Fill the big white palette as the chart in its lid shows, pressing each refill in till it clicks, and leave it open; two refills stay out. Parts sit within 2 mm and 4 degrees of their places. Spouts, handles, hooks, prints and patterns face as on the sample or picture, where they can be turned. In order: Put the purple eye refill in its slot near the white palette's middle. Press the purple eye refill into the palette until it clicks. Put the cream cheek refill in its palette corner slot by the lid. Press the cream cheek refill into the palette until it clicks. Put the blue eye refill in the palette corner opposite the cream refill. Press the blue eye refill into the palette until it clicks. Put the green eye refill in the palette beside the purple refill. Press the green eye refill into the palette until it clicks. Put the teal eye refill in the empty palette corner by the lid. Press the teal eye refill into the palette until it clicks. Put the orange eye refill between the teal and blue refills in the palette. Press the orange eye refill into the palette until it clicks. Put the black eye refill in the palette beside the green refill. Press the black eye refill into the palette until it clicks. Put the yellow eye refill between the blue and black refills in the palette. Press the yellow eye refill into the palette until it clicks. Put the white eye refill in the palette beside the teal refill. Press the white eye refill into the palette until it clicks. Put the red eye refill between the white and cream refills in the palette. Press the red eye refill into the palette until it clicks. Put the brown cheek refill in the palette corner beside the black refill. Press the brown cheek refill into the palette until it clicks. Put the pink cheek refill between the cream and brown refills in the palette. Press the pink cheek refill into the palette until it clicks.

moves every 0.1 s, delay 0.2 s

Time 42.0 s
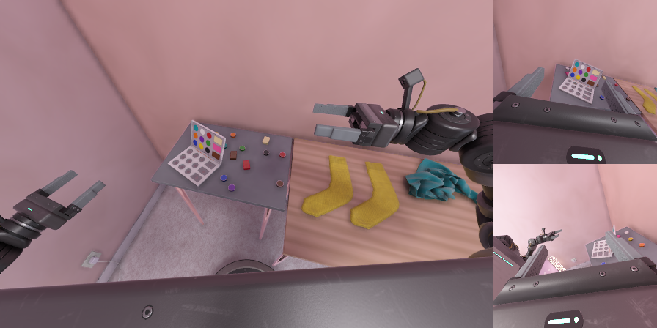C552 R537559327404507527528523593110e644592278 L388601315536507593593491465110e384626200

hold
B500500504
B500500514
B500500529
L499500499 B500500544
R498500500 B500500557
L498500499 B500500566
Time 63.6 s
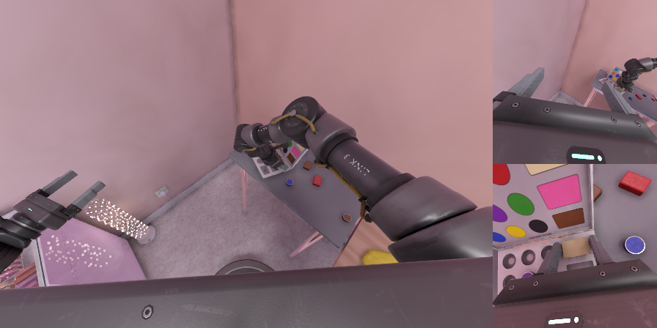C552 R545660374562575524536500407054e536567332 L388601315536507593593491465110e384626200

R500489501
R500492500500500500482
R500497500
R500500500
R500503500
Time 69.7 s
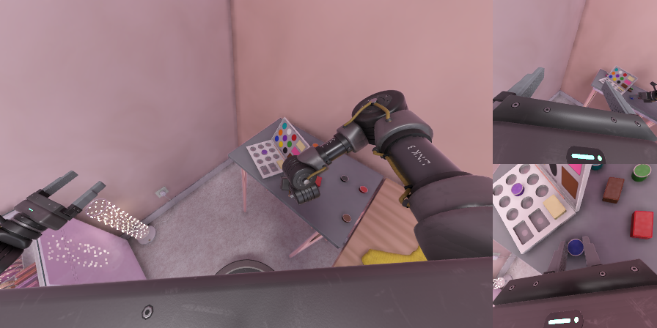C552 R548658351505576565600500492030e581564335 L388602315536507593593491465110e384626200

R474483534500499500500
R470488538
R469492540e486491502
R468495540500499501500e483495501
R468497540e481498502
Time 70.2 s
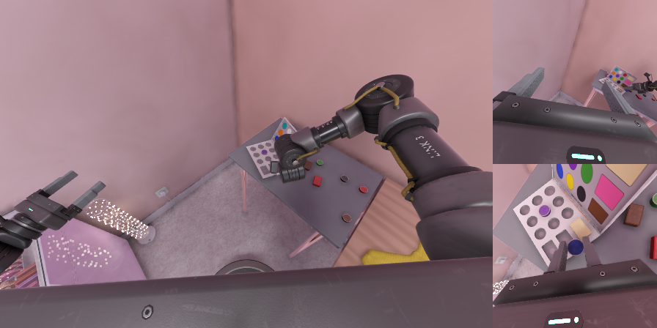C552 R536651365505576565600499492030e578558336 L388602315536507593593491465110e384626200

R468499540500498500500
R469502540
R469505540
R470507539501499501500
R474509533
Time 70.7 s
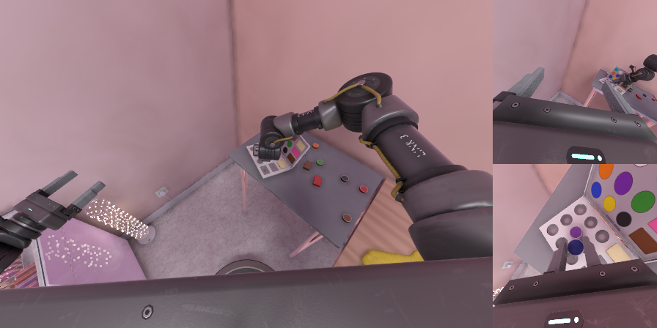C552 R518651388504576565600499494030e564558337 L388601315536507593593491465110e384626200

R480509526
R486509517
R492507511
R496505504
R499502501
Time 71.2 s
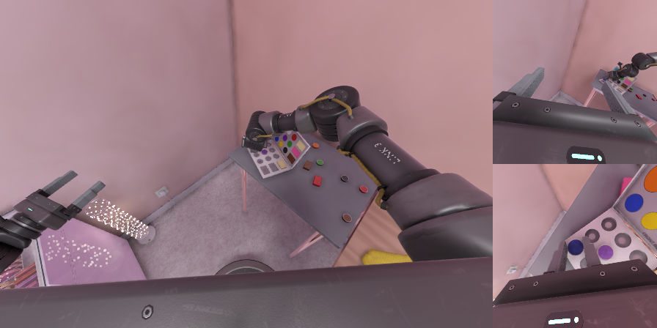C552 R509655400503576565600500495030e554564336 L388602315536507593593491465110e384626200

hold
hold
hold
R500504500
R500509500
R501510500
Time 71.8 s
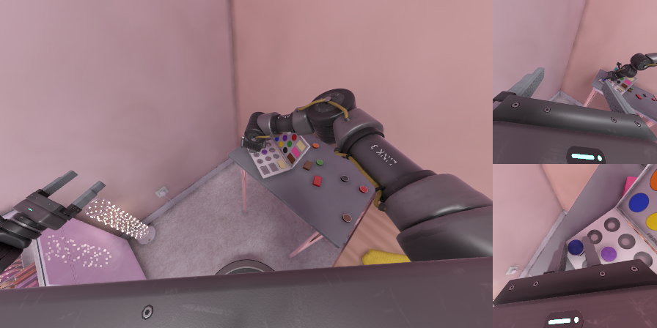C552 R508656401503576565600500495030e553565335 L388601315536507593593491465110e384626200

R501508500
R501507500
R500507500500500500510
R500504500500500500505
hold
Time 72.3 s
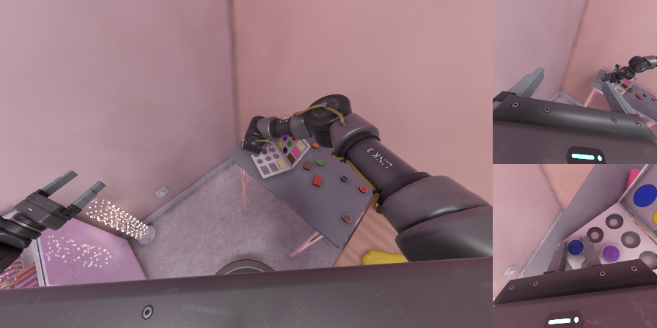C552 R509660401503576565600500495030e552568335 L388601315536507593593491465110e384626200

hold
hold
hold
hold
hold
R500500500
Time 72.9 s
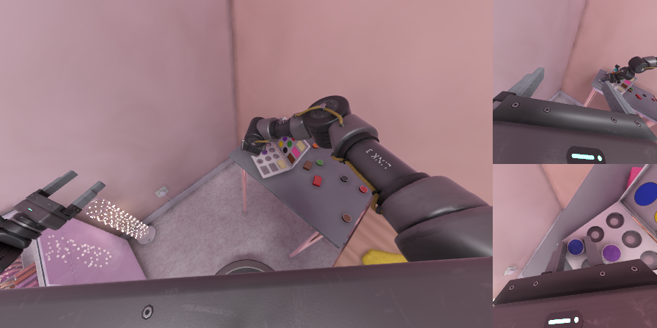C552 R509661401503576565600500495035e552569335 L388601315536507593593491465110e384626200

R500495501
R500489501e501488502
R501488501
R500492500500500500483
hold
R500500500
R501502500
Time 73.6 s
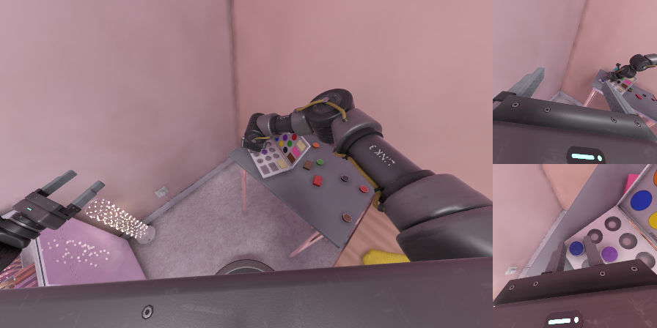C552 R509656401503576565600500495029e552565335 L388601315536507593593491465110e383626200

R500503500
R500504500
R500507500
R500514501e500515497
R500520501e501522496
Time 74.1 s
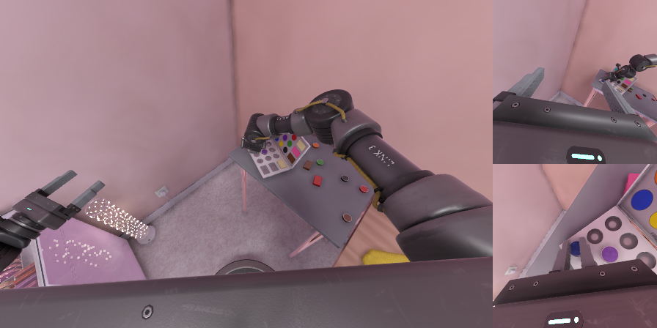C552 R509657401503576565600500495018e552566335 L388601315536507593593491465110e383626200

R500520501
hold
hold
R500520501
R500519501
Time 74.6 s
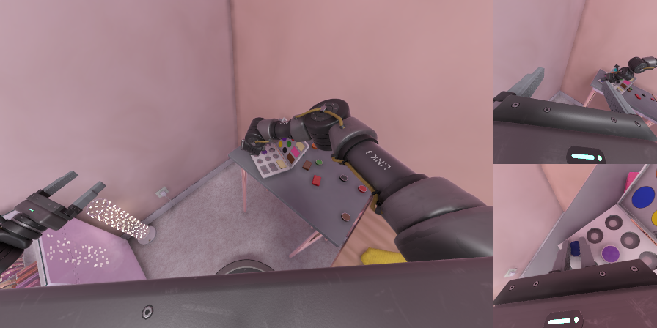C552 R508660403503574567600500495018e552571336 L388602315536506593593491465110e384626202

R500511501
R501501500
R501495499
R503488496499500500526
R509483488
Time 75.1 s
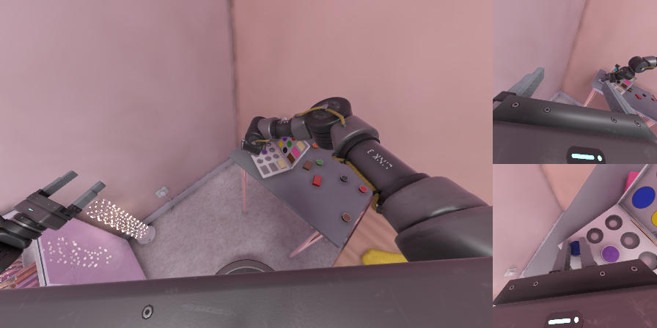C552 R509659401503575566600500495018e554569335 L388602315536507593593491465110e384626200

R517482479
R525487470
R532490464
R535493460
R536494459e535490499
